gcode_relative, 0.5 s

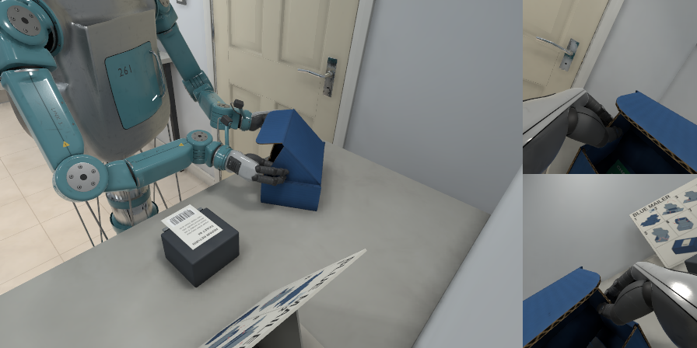R 566 -96 104, 84 45 -30, 50 -86 11, 0, tips 19 38 124, 21 53 126, 4 51 124. L 551 121 103, 90 -32 -31, -37 -92 -11, 0, tips 20 -41 124, 18 -56 126, 4 -54 125. Base. Camera 678 -734 555, -20 79 -58, 96 27 3

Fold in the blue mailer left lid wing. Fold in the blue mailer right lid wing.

T1 G91 G1 X-0.4 Y1.2 Z-0.2 A0.0 B0.0 C0.0 S1.2
T1 M100 (thumb) 0.1 -24.9 10.0
T1 M100 (index) 1.1 19.9 8.5
T1 M100 (middle) -0.5 6.8 2.3
T2 G91 G1 X0.0 Y0.0 Z0.0 A0.0 B-0.3 C0.1 S0.0
T2 M100 (thumb) 0.2 -6.6 -5.0
T2 M100 (index) -1.3 7.1 -5.7
T2 M100 (middle) 0.2 1.6 -1.1
